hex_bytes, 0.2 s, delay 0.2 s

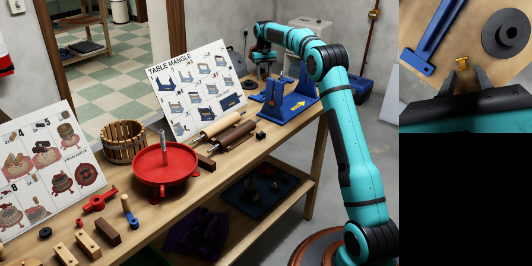R 291 749 1631, 3 98 -21, -99 0 -13, 44. Base. Camera 765, -2 55 84, 100 4 0

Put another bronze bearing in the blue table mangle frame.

800800800800800800FFF800800800
